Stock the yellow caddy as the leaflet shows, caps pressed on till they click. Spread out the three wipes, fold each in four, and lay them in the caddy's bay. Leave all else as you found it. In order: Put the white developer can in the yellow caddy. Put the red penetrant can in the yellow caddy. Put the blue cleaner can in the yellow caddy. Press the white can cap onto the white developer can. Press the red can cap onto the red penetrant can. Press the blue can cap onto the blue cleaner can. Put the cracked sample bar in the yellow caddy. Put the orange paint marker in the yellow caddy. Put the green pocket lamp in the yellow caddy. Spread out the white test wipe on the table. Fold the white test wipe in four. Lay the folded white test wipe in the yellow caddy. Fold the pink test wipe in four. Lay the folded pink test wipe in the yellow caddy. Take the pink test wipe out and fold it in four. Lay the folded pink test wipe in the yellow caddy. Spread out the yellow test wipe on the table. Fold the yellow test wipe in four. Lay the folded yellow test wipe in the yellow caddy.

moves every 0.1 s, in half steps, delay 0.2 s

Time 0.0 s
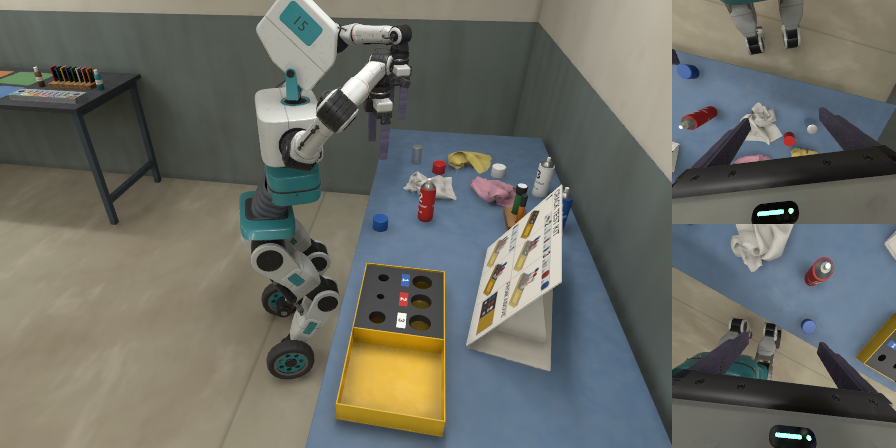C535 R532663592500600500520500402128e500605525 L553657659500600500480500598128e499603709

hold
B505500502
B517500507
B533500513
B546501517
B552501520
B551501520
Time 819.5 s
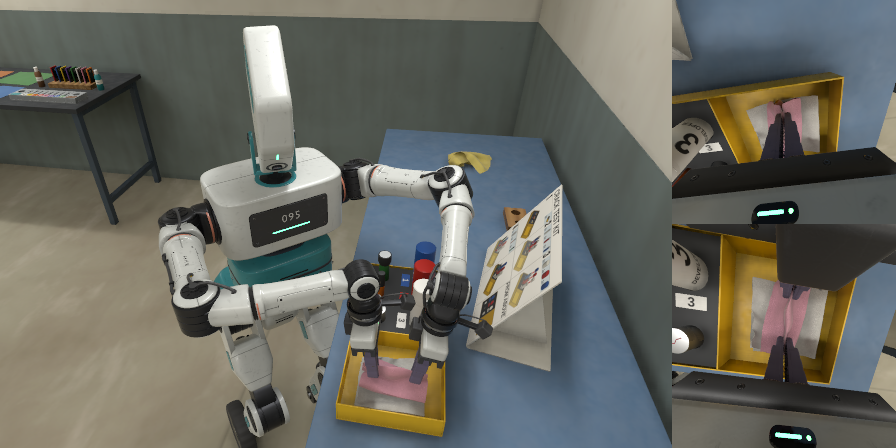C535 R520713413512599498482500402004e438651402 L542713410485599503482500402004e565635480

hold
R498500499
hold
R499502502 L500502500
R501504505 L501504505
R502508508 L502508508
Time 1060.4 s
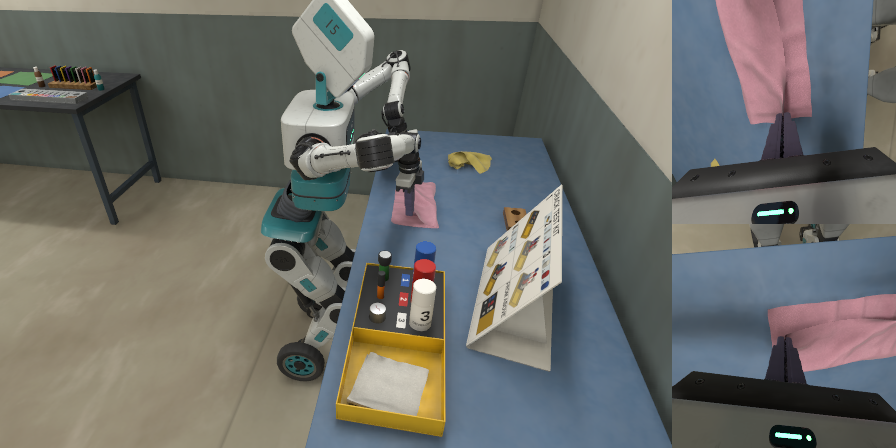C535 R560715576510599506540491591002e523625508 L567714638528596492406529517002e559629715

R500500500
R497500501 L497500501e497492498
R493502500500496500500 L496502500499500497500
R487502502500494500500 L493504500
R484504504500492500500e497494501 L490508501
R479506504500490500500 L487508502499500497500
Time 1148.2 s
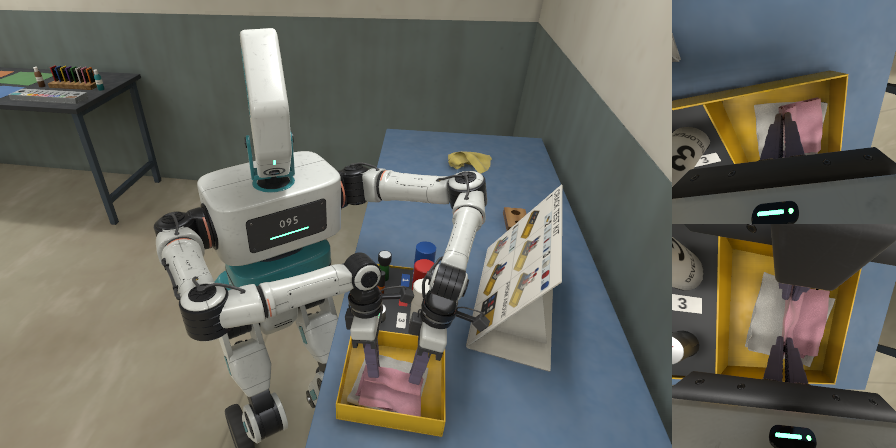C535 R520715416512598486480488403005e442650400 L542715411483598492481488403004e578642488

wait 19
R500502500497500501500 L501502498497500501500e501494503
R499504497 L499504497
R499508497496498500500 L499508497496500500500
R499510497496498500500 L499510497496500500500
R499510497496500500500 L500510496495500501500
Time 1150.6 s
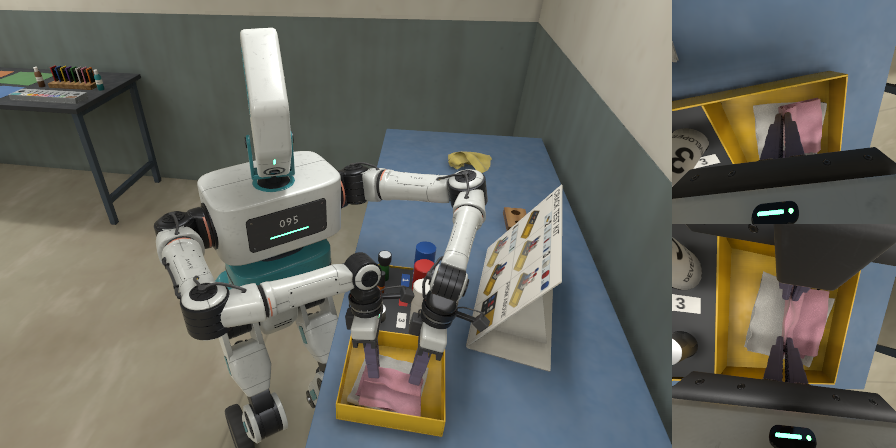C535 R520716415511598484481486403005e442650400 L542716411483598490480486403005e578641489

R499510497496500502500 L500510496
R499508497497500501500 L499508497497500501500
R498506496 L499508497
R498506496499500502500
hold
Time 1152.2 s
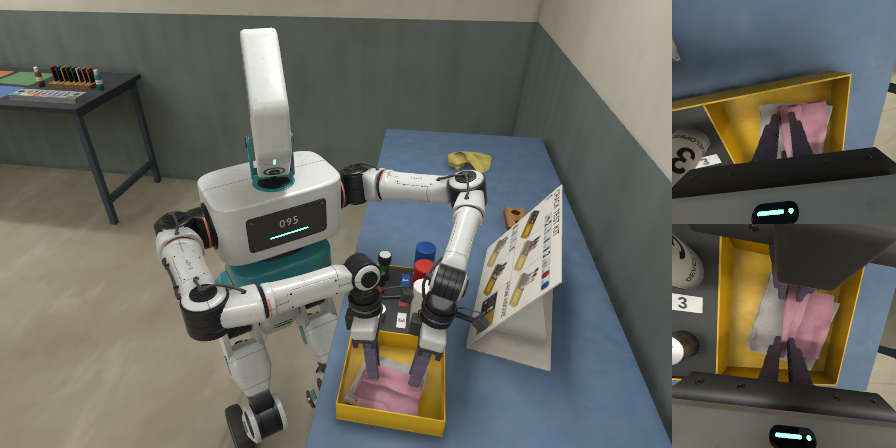C535 R520716417512598487481490402029e441651400 L542716413483598493480490402039e577641488

R503496518513500498500 L502496517513500498500
R503492515514500496500 L503492518513500498500
R502486517513500498500 L504488516513500498500
R501478514510500499500 L501480514510500499500
R502472508 L501472510505500499500
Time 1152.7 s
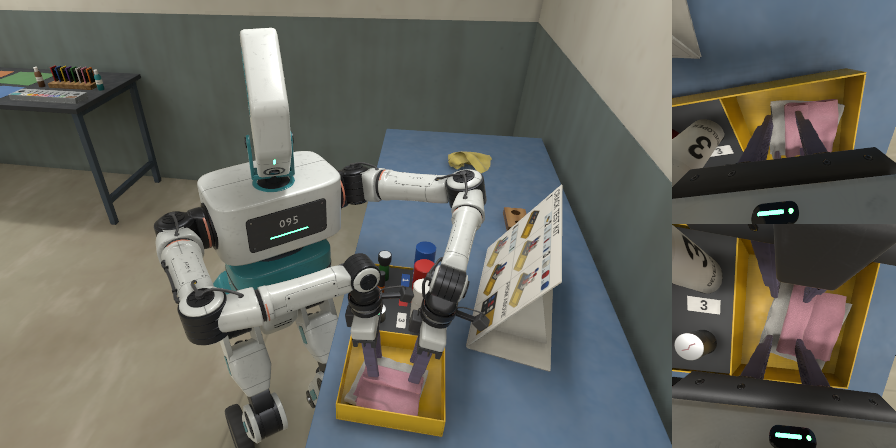C535 R521714422514599499481501402043e440653399 L543714417485599504480501402042e575639486

R501464498 L498462499
R497458489497500501500 L498456487497500501500
R495458476495500501500 L497458477495500501500
R496464472493500500500 L496464472493500500500
R498478480495500501500 L496478479
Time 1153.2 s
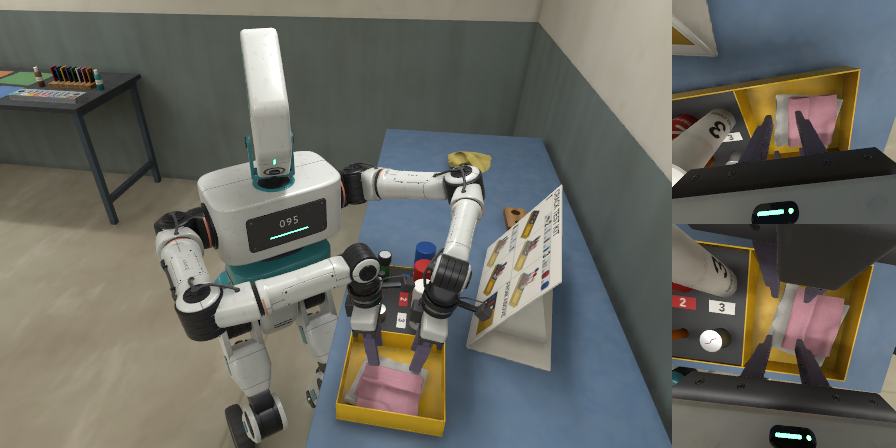C535 R521705421514599500481503402043e440648399 L543705417485599506480503402042e574636485

L499494495497500501500
hold
L502500501
R499502497500502500465 L499500497500500500465
R498506492 L497508489503502499500
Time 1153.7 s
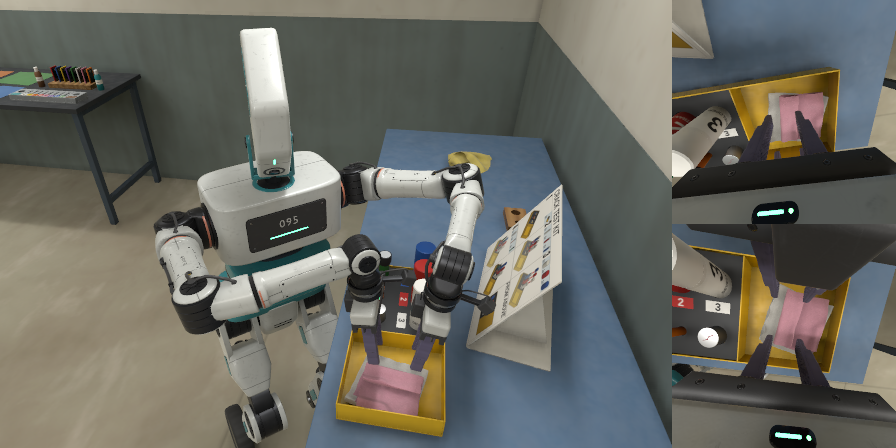C535 R521701418513599498481500402043e440646400 L542701414485599503480500402042e573635484

R496514484503504499500 L495516481503504499500
R494520478503506499500 L494520475503506499500
R494522475503508499500 L492520470503508499500
R495522474503508499500 L491522467503508499500
R494524471503508499500 L492524465503506499500
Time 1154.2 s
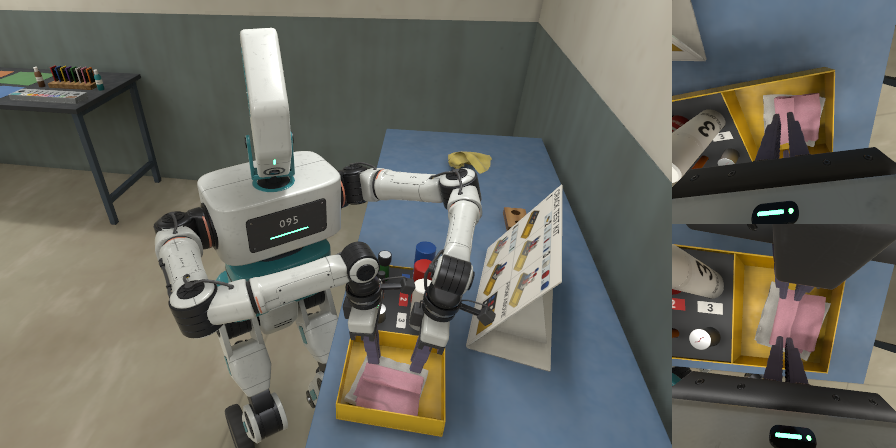C535 R520704415513599498477502403005e438648398 L541704409485599506477502403005e569637477

R495524474504508500500 L493524468503506499500
R494524475504506500500 L492524470503508499500
R495522481503504499500 L494522478
R497520489 L498520487500502500500
R499520497500502500500 L501522494500502500500
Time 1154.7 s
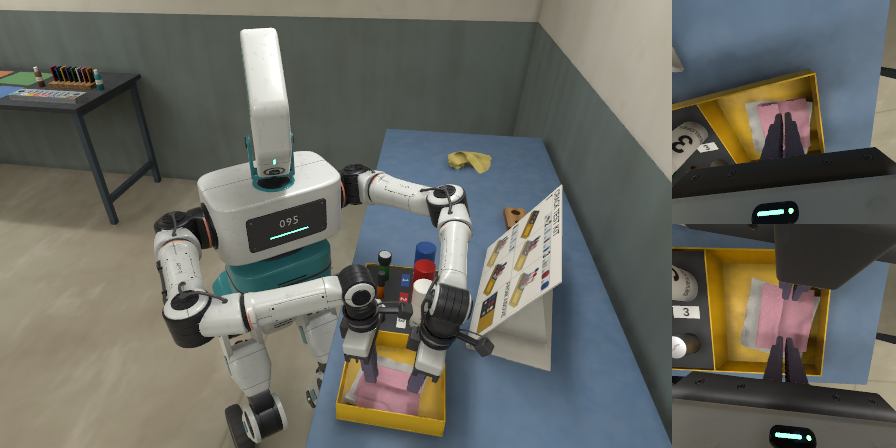C535 R518711407514599501470505405005e434653396 L539711401486598510470506405005e560642468

R500520500 L501522498
R500520500501500498500 L498520499501500498500
R500520500503500499500 L500520500
R501518503 L501518503503500499500
R503512506503500499500 L503514506
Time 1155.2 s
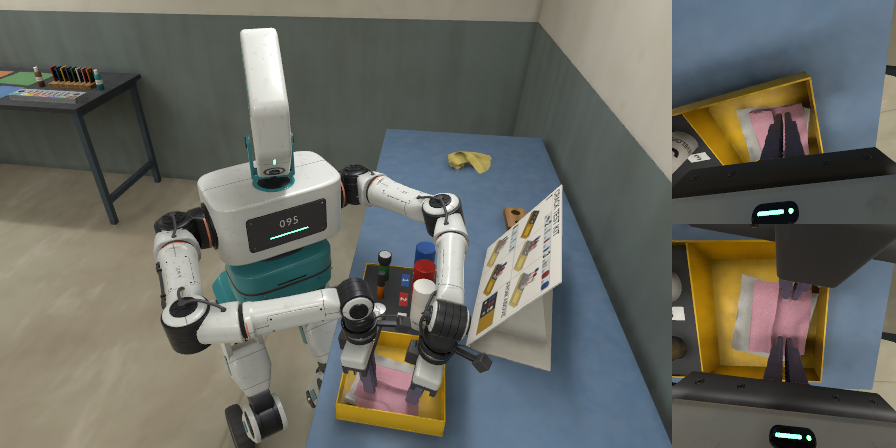C535 R518716407514599502469506405005e434656396 L539717400486598511469506405005e559645466

R505506512 L503508511503500499500
R505502515504500500500 L505502515504500500500
R506500517505500499500 L506500517504500500500
R506500517505500499500 L505500519505500499500
R505500519 L506498517
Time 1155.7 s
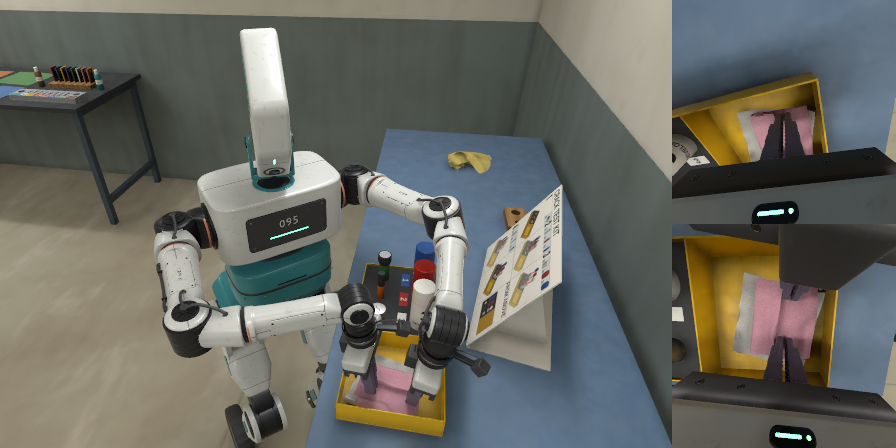C535 R519719409514599505469509405005e435657396 L540719402486598514469509405005e560646467

R506500517504500500500 L506498517504500500500
R506500517505500499500 L506500517504500500500
R506500517505500499500 L504502516505500499500
R504500514 L504500514
R503500511503500499500 L503498511503500499500
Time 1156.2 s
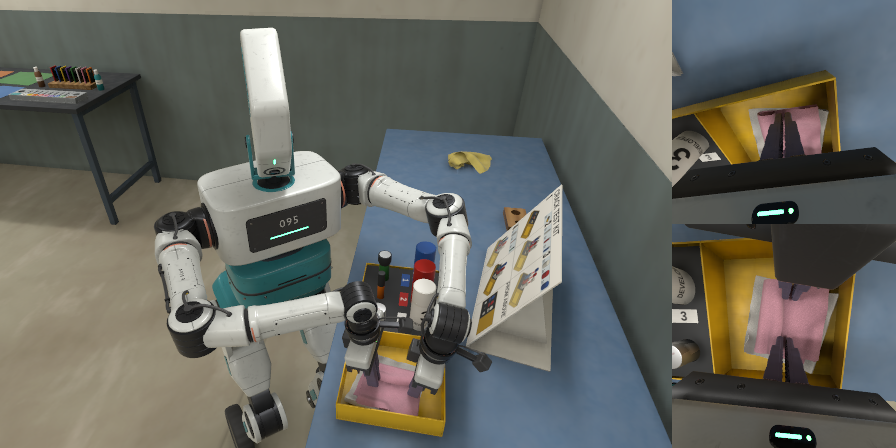C535 R520719414515598510469514406005e436658397 L541719407487597518469514406005e562645469

L503500506
hold
L500500500
hold
hold
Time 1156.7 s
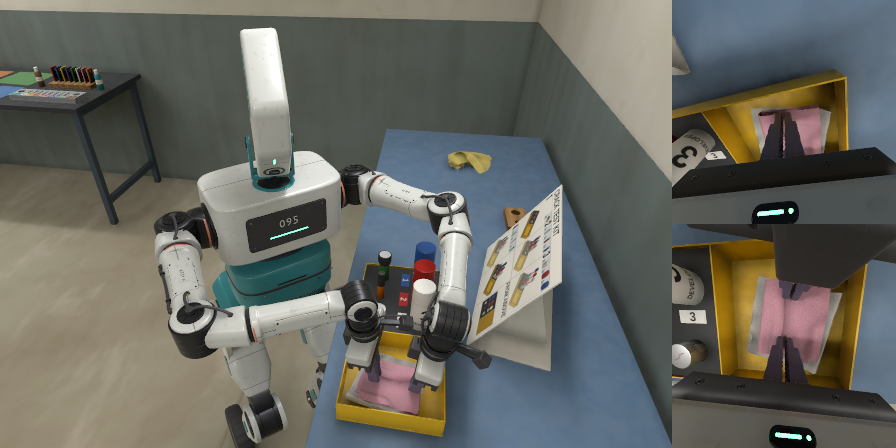C535 R521719416516598511469516406005e436659397 L542719409488597520469515406005e563645469

R500502500503500499500 L500502500504500500500
R500504500507500500500 L500504500507500500500
R501508498507500500500 L498506499507500500500
R500508500505500499507 L500506500505500499507
hold
hold
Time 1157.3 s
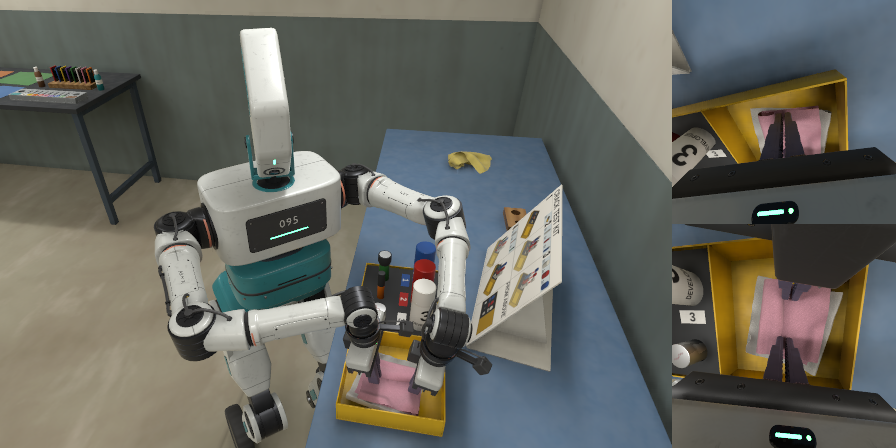C535 R521720416516597516469520407005e435660397 L542720409488596525470520407005e560647467

L501502498
L501502498
hold
R500504500500500500507 L500502500500500500508
R501504503 L501502503
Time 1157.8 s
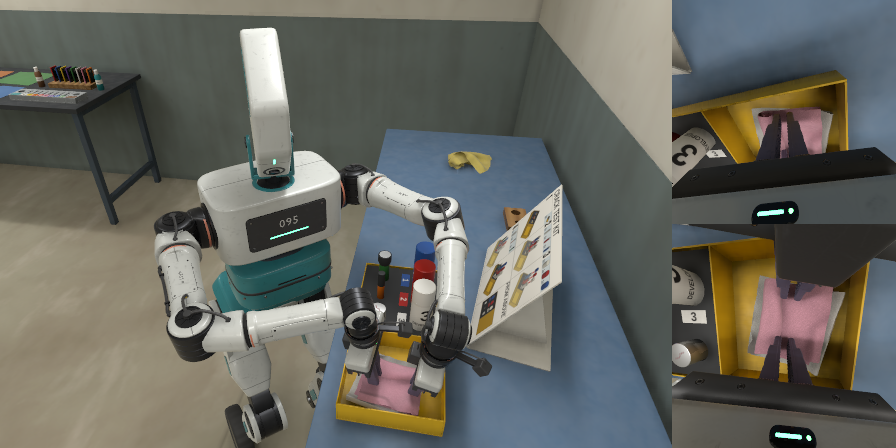C535 R521720416517597516469521407012e435661397 L542720409488596525470520407011e560647466

R502504504500500500508 L503502506500500500507
R503502506 L503502506
R503504506500500500507 L503502506500500500507
R504504509 L504502509
R502504508499500502507 L504502509500500500507
